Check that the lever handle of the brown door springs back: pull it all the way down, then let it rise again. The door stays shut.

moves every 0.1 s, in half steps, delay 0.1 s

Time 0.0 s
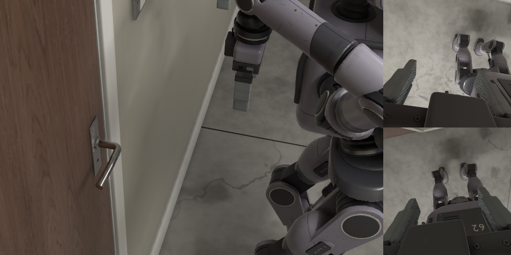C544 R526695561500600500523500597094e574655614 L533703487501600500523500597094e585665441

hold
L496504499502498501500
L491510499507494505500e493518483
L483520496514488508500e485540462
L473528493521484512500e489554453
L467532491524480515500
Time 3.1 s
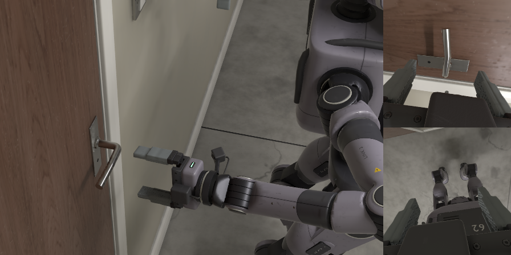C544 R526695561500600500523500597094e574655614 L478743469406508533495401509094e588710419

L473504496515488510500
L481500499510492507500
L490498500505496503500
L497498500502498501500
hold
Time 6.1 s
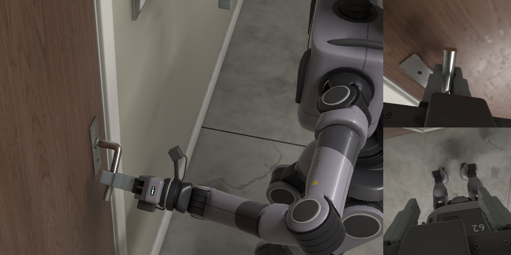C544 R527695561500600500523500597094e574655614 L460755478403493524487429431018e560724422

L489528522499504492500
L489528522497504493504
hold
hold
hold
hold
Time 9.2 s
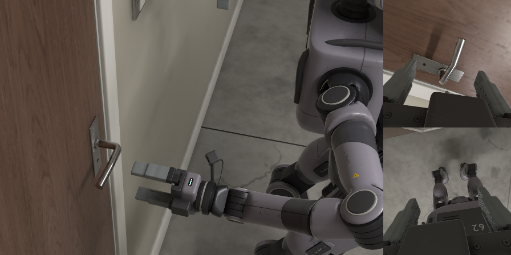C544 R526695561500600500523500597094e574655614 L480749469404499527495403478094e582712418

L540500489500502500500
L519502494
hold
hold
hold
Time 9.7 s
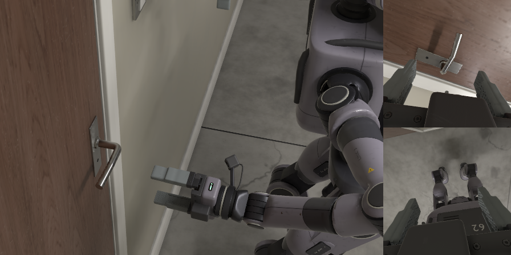C544 R526695561500600500523500597094e574655613 L488749467404499527495403478094e590707419

hold
hold
hold
hold
hold
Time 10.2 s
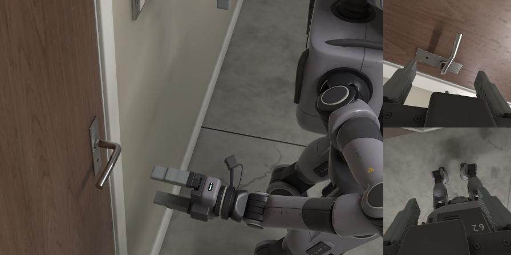C544 R526695561500600500523500597094e574655613 L488749467404499527495403478094e590708419

hold
hold
hold
hold
hold
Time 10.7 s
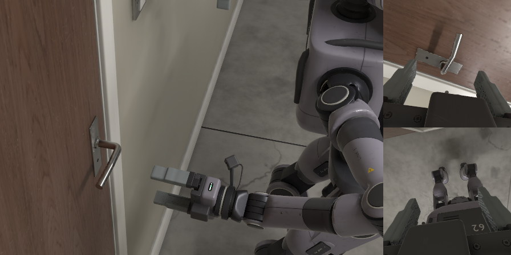C544 R526695561500600500523500597094e574655613 L488749467404499527495403478094e590708419

done
